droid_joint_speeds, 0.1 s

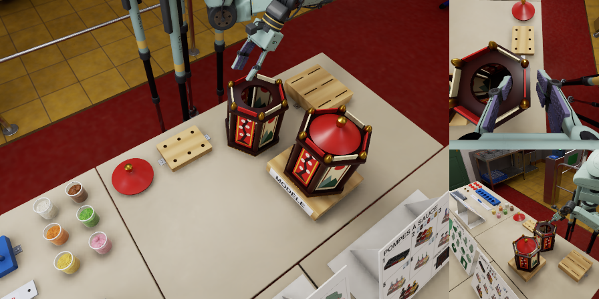R joints -45 98 56 125 51 82 17, 497 -220 242, -16 -50 -85, -96 29 1, 48. Torso joints 611. Base. Camera 893 -842 902, -33 44 -84, 78 62 2

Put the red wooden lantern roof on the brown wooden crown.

[0.49, 0.45, 0.13, -0.18, 0.01, -0.11, -0.35, 0.60, 0.000, 0.000, 0.000, 0.00]
